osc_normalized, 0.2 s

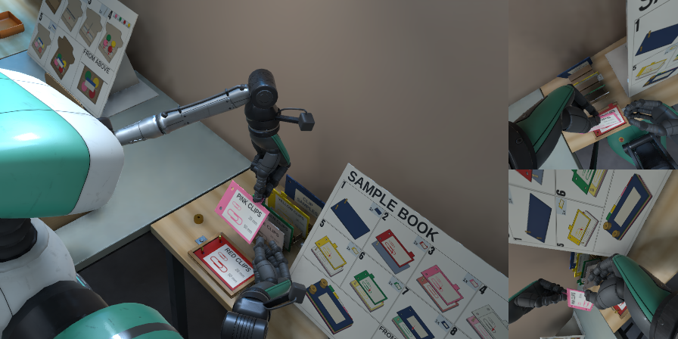R 492 -7 121, 52 84 13, 62 -27 -74, 17, tips 15 31 124, 21 63 126, 3 62 125, -13 64 122, -28 65 109. L 546 66 164, -62 -17 -77, -78 2 63, 0, tips 15 -40 125, 16 -52 126, 6 -44 64, -10 -43 57, -22 -42 52. Base. Camera -54 -510 1000, 52 52 -68, 73 -68 4

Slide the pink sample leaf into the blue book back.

[0.004, -0.002, 0.052, 0.046, -0.135, 0.017, 0.66, 0.000, 0.000, 0.000, 0.000, 0.000, 0.000, 0.000, 0.000, 0.000, 0.000, 0.000, 0.000, 0.000, 0.000, 0.000, -0.031, 0.012, -0.047, -0.027, 0.079, -0.037, 0.99, 0.000, 0.000, 0.000, 0.000, 0.000, 0.000, 0.000, 0.000, 0.000, 0.000, 0.000, 0.000, 0.000, 0.000, 0.000, 0.000, 0.000, 0.000]
